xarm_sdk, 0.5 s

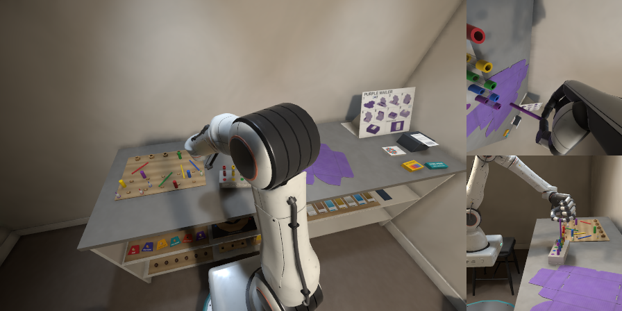R 548 -127 1032, -31 -91 -27, 94 -33 3, 0, tips 25 54 154, 27 77 156, 9 63 92, -14 60 82, -31 59 74. Base. Camera 22 137 1519, 70 -17 -69, -24 -97 0
arm.set_servo_cartesian([547.5, -126.7, 1031.9, 174.7, 74.1, 65.4])
arm.set_gripper_position(0)
arm.move_thumb(24.5, 54.1, 154.1)
arm.move_index(26.7, 76.5, 156.4)
arm.move_middle(9.3, 63.4, 91.7)
arm.move_ring(-13.9, 59.7, 81.5)
arm.move_little(-31.0, 58.7, 73.8)
base.move(0.0, 0.0, 0.0)

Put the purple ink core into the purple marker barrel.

arm.set_servo_cartesian([536.6, -132.3, 1024.8, 174.4, 77.7, 64.4])
arm.move_thumb(25.0, 56.4, 153.0)
arm.move_index(27.1, 74.4, 155.1)
arm.move_middle(9.3, 63.5, 91.7)
arm.move_ring(-14.4, 59.3, 81.7)
arm.move_little(-30.2, 58.4, 74.3)
base.move(-0.1, 0.1, 0.0)
